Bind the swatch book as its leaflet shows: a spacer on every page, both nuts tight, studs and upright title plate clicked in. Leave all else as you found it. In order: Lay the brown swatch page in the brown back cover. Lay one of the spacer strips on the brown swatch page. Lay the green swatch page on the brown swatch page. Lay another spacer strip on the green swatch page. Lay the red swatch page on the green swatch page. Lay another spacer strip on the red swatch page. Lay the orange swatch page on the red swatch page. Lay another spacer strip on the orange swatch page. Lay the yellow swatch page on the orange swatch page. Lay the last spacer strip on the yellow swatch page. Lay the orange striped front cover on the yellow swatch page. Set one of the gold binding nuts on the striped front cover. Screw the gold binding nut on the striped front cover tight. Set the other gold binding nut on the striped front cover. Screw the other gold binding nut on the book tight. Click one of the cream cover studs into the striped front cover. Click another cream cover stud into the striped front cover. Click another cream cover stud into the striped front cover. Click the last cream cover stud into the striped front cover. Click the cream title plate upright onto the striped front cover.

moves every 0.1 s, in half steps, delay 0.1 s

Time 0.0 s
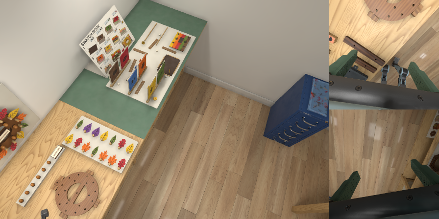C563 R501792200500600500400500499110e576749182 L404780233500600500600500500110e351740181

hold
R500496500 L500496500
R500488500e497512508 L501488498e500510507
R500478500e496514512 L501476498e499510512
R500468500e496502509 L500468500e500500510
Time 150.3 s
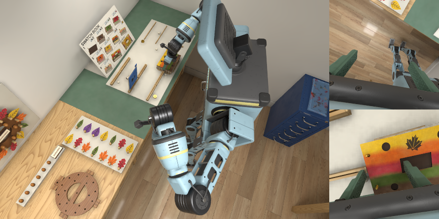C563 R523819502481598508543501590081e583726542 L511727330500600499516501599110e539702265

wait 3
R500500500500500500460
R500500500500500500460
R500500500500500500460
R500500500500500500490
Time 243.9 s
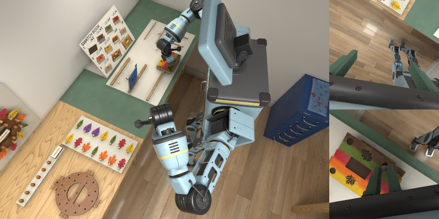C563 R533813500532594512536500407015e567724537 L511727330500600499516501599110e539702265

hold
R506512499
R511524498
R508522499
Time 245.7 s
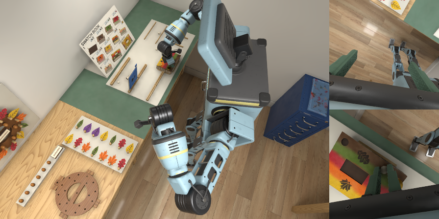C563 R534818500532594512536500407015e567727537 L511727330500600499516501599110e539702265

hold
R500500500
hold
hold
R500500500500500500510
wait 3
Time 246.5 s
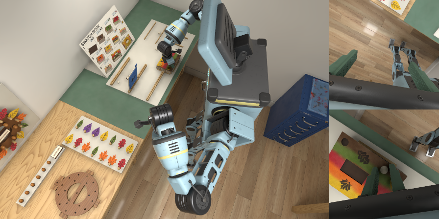C563 R534818500532594512536500407025e567727537 L511727330500600499516501599110e539702265

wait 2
R496482515500506503506
R489466534502512507500
R478476569505522514500
R470498600508532519500
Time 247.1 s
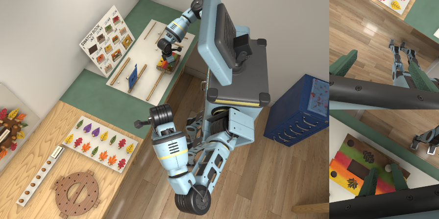C563 R532813505529595511530502405031e573724539 L511727330500600499516501599110e539702265

R464506618509538522500
R460506623509540524500e539492512
R460504623509540524500e528492509
R461502621508540523500e521496506
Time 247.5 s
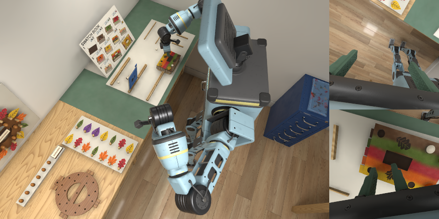C563 R526814527518598511505510401031e580723542 L511727330500600499516501599110e539702265

R462502619505540524500
R461500621502542524500
R463506622500540523500
R461508618500540523500
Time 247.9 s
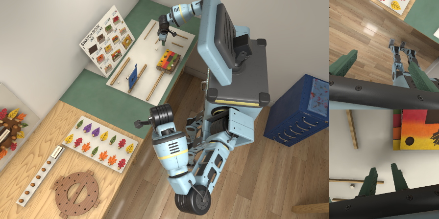C563 R517814553504599510472511405031e583723542 L511727330500600499516501599110e539702265

R462510614500538523500
R465512606499536522500
R473510585500528517500
R478508559500520513500
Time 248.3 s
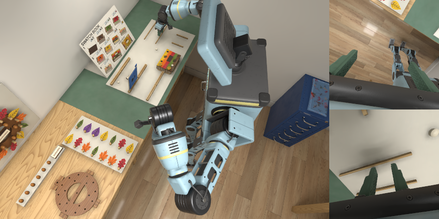C563 R509816578491599510445503416031e576728540 L511727330500600499516501599110e539702265

R487504530500510507500
hold
hold
hold
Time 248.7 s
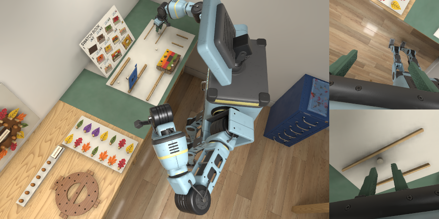C563 R507817586486598510437499422031e571732537 L511727330500600499516501599110e539702265

R502520504501500498500
R506536509
R506540509
R504532508
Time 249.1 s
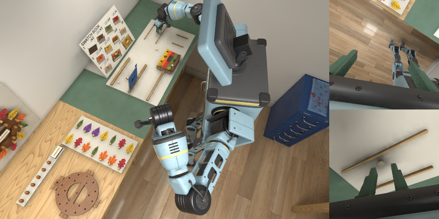C563 R508822587487599511437500422031e568737535 L511727330500600499516501599110e539702265

R500526503
R500520500
R500512500
hold
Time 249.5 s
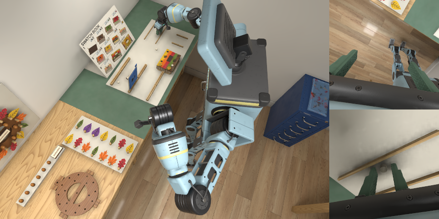C563 R508827588487599511437500422031e565741533 L511727330500600499516501599110e539702265

hold
hold
R500498500501502498469
hold
R500500500500500500500
